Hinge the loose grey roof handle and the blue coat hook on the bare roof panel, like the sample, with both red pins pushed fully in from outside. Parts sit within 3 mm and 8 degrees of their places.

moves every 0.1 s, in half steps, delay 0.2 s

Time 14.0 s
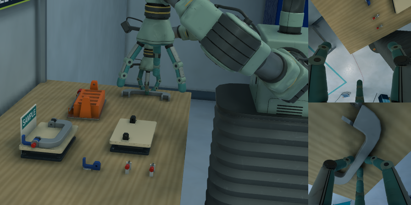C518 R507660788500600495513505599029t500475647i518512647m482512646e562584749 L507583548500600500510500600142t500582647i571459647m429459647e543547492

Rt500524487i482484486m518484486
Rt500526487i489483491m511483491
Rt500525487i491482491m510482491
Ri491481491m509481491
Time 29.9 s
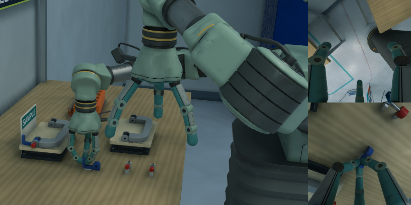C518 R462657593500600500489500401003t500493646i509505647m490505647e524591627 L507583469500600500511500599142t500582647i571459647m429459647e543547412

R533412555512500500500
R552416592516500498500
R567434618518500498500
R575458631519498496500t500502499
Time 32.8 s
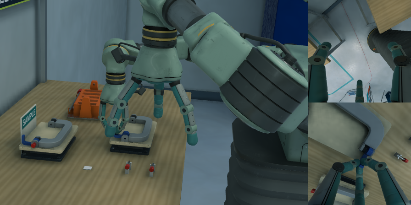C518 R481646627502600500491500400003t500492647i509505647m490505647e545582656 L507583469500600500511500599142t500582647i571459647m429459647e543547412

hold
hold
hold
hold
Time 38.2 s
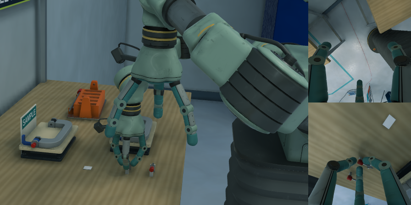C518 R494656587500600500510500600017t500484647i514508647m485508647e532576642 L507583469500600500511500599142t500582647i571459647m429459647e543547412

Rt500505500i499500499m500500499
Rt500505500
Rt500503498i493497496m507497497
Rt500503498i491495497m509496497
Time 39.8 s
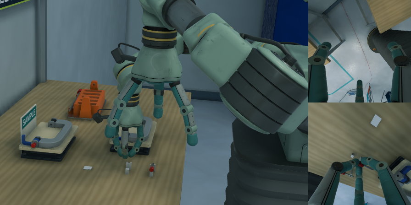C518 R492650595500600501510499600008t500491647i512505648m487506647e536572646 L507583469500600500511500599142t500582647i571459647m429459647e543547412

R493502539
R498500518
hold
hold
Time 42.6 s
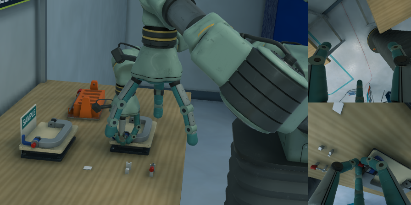C518 R489650616501600506511494599009t500490647i512504648m487504647e543570653 L507583469500600500511500599142t500582647i571459647m429459647e543547412

Rt500496500i503502500m497502500
Rt500492500i505504500m494504500
Ri504503499m497503500
Ri502503499m499503500
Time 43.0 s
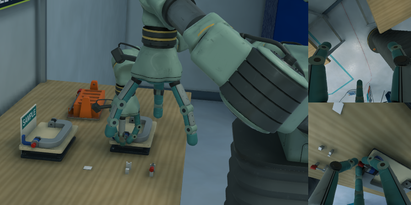C518 R489650616501600506511494599015t500486647i515507648m485506647e543570653 L507583469500600500511500599142t500582647i571459647m429459647e543547412

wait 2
Ri499500500
R503498496
R501498490
R500498482
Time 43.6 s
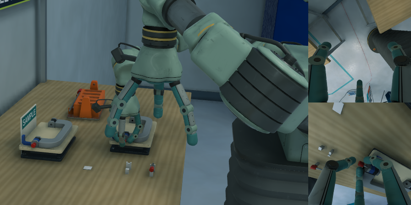C518 R489650616501600506511494599023t500481647i517510647m483510647e543570653 L507583469500600500511500599142t500582647i571459647m429459647e543547412

R499498478496500499500t500505500i495497500m505497500
R501500478490498501500
R500500484486498500500t500506500i495497500m506497500
R503500490t500506500i495497500m506497500
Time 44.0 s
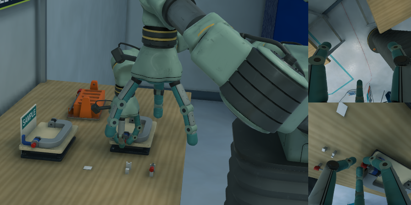C518 R489650613501600506511494599018t500483647i515508647m485508647e542571652 L507583469500600500511500599142t500582647i571459647m429459647e543547412

R503498496t500505500i495497500m506497500
Rt500506500i495497500m506497500
R501496504t500506499i495497499m506497499
R503498508t500502499i498499499m503499498
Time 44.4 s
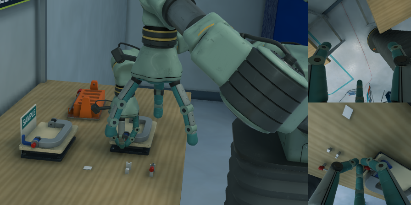C518 R489650611501600500510500600004t500490647i509505647m491505647e542572653 L507583469500600500511500599142t500582647i571459647m429459647e543547412

R504498515t500504498i494497497m507496496
R504498519t500504498
R503496521i494497497m506496497
R503496521
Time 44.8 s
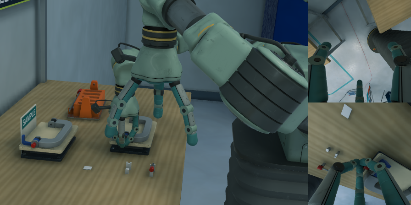C518 R489650612501600500510500600000t500492647i507504647m494504647e543572653 L507583469500600500511500599142t500582647i571459647m429459647e543547412

R504498517t500504498
R505498511
hold
hold
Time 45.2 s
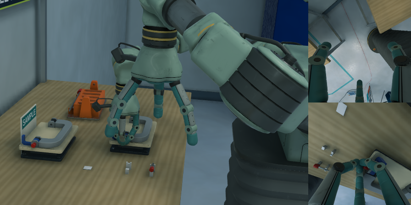C518 R489650615501600500510500600000t500493647i507504647m494504647e544572655 L507583469500600500511500599142t500582647i571459647m429459647e543547412

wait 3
R502498502
hold
Rm506498497
Rt500504498
hold
Rm505498497
Rt500503498
R502498498i496498497m504498497
R503498492500500502500t500499499i499500499m500501499
R504484488t500493500i505504500m494505500
R504460488t500486500i511507500m488508500
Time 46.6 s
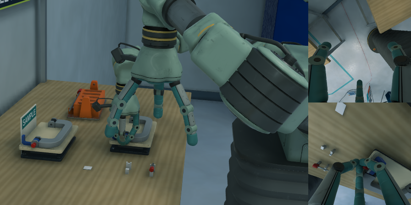C518 R489650616501600500510500600000t500492647i507503647m494503647e545572655 L507583469500600500511500599142t500582647i571459647m429459647e543547412

R518440472t500488500
R544438443t500493500
R571452411t500499500m497501500e494464487
R590474387e481478477
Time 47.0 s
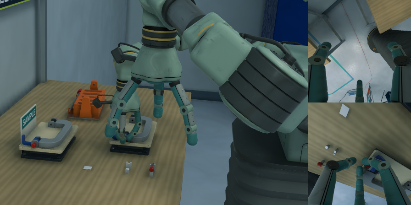C518 R490646614500600500510500600020t500480646i515508646m485509646e545570655 L507583469500600500511500599142t500582647i571459647m429459647e543547412

R595500380
R590524385
R573544409
R548556442
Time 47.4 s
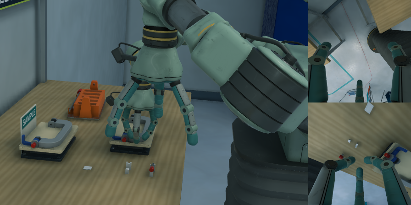C518 R502640598499600500510500600026t500479646i518510646m482511646e543565652 L508583469500600500511500599142t500582647i571459647m429459647e543547412

R526550471
hold
hold
hold
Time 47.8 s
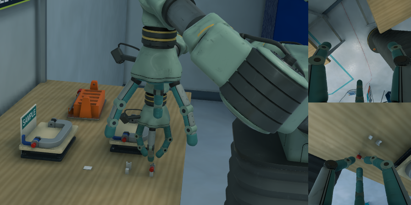C518 R511648585500600500510500600026t500479646i518510646m482511646e538570648 L507583469500600500511500599142t500582647i571459647m429459647e542547412

hold
R502510500
R500524498
R500532498
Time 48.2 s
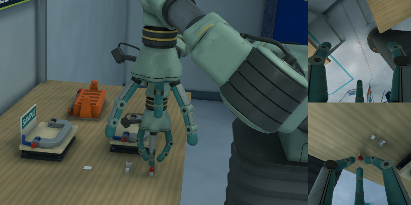C518 R511650585500600500510500600026t500479646i518510646m482511646e537572647 L507583469500600500511500599142t500582647i571459647m429459647e542547412

R500532500t500504500i497498500m503498500
R502526500t500505500i496498500m504498500
R502520500t500505500i496498500m504498500
R504512501t500505500i496498500m504498500
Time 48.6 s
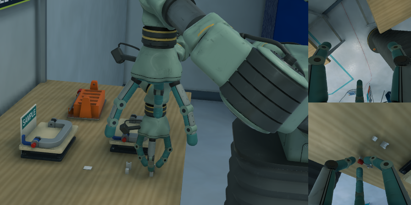C518 R511655585500600500510500600023t500481646i517510646m483510647e537575647 L507583469500600500511500599142t500582647i571459647m429459647e543547412

Rt500505500i496498500m504498500
Rt500505500i496498500m504498500
Rt500505500i501500500m500500499
Rt500505500i500500499m500500499
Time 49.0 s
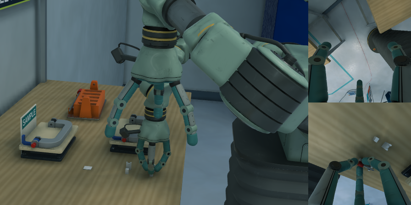C518 R511657585500600500510500600013t500488647i513508647m487508647e536576647 L507583469500600500511500599142t500582647i571459647m429459647e542547412

Rt500502499i495498498m504498498
Rt500502498i493496497m507496498
hold
Ri494497498
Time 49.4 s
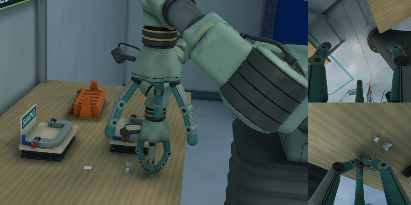C518 R511658585500600500510500600009t500492646i513507646m487507646e536576647 L507583469500600500511500599142t500582647i571459647m429459647e542547412

Rt500502499i494499498
hold
hold
R502480502500506500500
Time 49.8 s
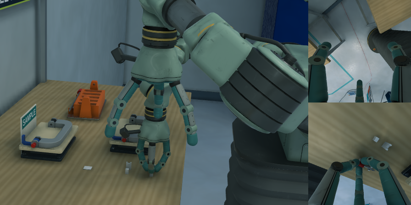C518 R511657585500600500510500600008t500491646i512506647m488506647e536576647 L507583469500600500511500599142t500582647i571459647m429459647e542547412

R501460506500516500500
R496436530500542500500
R494426558502570500500m507499497
R487432593502596500500
R486444619502610500500t500501499
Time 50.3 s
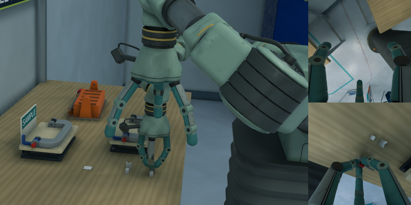C518 R511653586500600500518500598008t500491646i512506647m487506647e538574648 L507583469500600500511500599142t500582647i571459647m429459647e542547412

R482460637500618500500m507498497
R483472645500620498500
R480482647500622498500t500501500
R480488647502620498500
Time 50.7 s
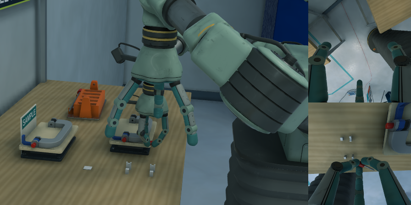C518 R508643603500600501568500573008t500491645i512506647m488506647e549571658 L507583469500600500511500599142t500582647i571459647m429459647e543547412

R480492647502620498500
R480496647502620498500
R480496647500620498500i493498497
R480498647500620498500
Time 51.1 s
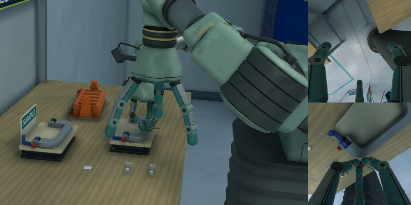C518 R505641627502600500599498513008t500491646i512506647m488506647e561573667 L507583469500600500511500599142t500582647i571459647m429459647e542547412

R480498647500620500500
R483500645502620500500
R481502645502620500500
R481508643500620498500
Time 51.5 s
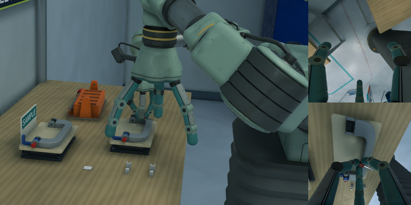C518 R501641651503600498585497448008t500491646i512506647m488506647e568575671 L507583469500600500511500599142t500582647i571459647m429459647e542547412

R482516637500616500500
R485528623500608500500
R490538591502586500500
R494542558502562500500
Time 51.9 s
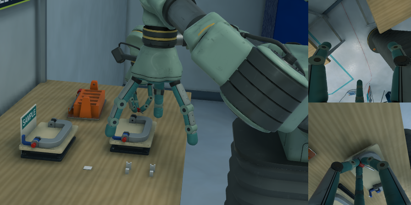C518 R498642674502600496533496406008t500491646i512506647m488506647e567578671 L507583469500600500511500599142t500582647i571459647m429459647e542547412

R499532526502536500500
hold
hold
R502498498
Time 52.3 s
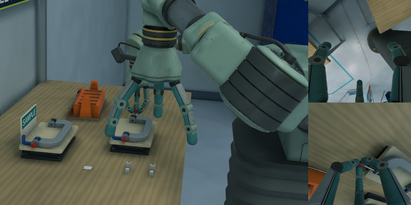C518 R496649687501600496492496400008t500491646i512506647m488506647e563582669 L507583469500600500511500599142t500582647i571459647m429459647e542547412

hold
hold
R503498494
R503496490502498500500
R504496488
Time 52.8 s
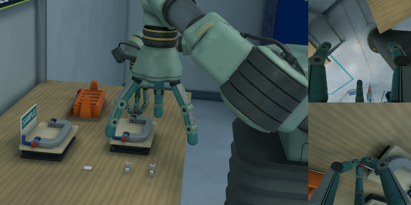C518 R496650687500600497490497401008t500491646i512506647m488506647e563582669 L507583469500600500511500599142t500582647i571459647m429459647e542547412

R504496486
R502496484e494492499
R502496482
R500496482
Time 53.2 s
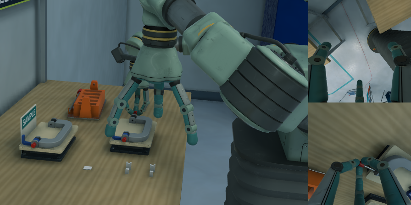C518 R496650686500600497491497400008t500491646i512506647m488506647e564582669 L507583469500600500511500599142t500582647i571459647m429459647e542547412

R500496482
R500496484
R500496484
R500496484
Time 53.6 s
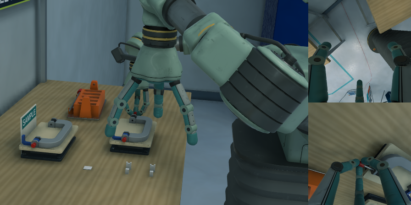C518 R496650683500600498491498400008t500491646i512506647m488506647e565581669 L507583469500600500511500599142t500582647i571459647m429459647e543547412

R500496482
R500496482
R500496482
R502496486
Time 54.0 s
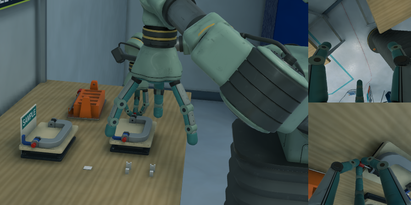C518 R496650681500600497491497400008t500491646i512506647m488506647e565581669 L507583469500600500511500599142t500582647i571459647m429459647e543547412

hold
hold
hold
hold
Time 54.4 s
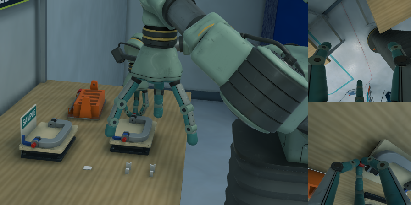C518 R496650679500600497491497400008t500491646i512506647m488506647e565581670 L507583469500600500511500599142t500582647i571459647m429459647e543547412

hold
hold
R501496496
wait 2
Ri496499499m504499499
Rt500501500i499500500m500499500
Rt500498500i501501500m499501500
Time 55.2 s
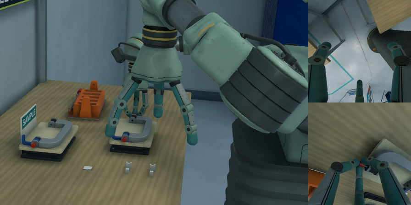C518 R495650678500600497491497400008t500491646i512506647m488506647e565581669 L507583469500600500511500599142t500582647i571459647m429459647e543547412

Rt500497500i502501500m498502500
Rt500495500i503502500m497502500
Rt500492500i505503499m495503499
Ri503503499m497502499
